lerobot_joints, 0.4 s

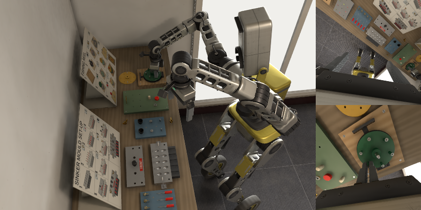R joints 71 114 -90 109 -88 71 -146, 223 -547 873, 0 0 -100, -63 -78 0, 6. L joints 143 -5 -125 35 -30 115 -144, 446 40 1303, 0 0 -100, 0 -100 0, 110. Torso joints 389. Base. Camera 861 649 2166, -31 -58 -76, -86 50 -3
{"right_j1.pos": 71.2, "right_j2.pos": 113.7, "right_j3.pos": -90.3, "right_j4.pos": 108.9, "right_j5.pos": -88.4, "right_j6.pos": 71.1, "right_j7.pos": -146.0, "right_grip.pos": 6, "left_j1.pos": 143.3, "left_j2.pos": -4.7, "left_j3.pos": -125.2, "left_j4.pos": 34.7, "left_j5.pos": -30.0, "left_j6.pos": 115.3, "left_j7.pos": -143.9, "left_grip.pos": 100, "t1.pos": 388.9, "forward.pos": 0.0, "left.pos": 0.0, "turn_left.pos": 0.0}

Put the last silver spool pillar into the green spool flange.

{"right_j1.pos": 70.9, "right_j2.pos": 113.3, "right_j3.pos": -91.1, "right_j4.pos": 108.6, "right_j5.pos": -88.6, "right_j6.pos": 70.1, "right_j7.pos": -145.9, "right_grip.pos": 0, "left_j1.pos": 143.2, "left_j2.pos": -4.7, "left_j3.pos": -125.2, "left_j4.pos": 34.7, "left_j5.pos": -30.0, "left_j6.pos": 115.3, "left_j7.pos": -143.9, "left_grip.pos": 100, "t1.pos": 388.9, "forward.pos": 0.0, "left.pos": 0.0, "turn_left.pos": 0.0}
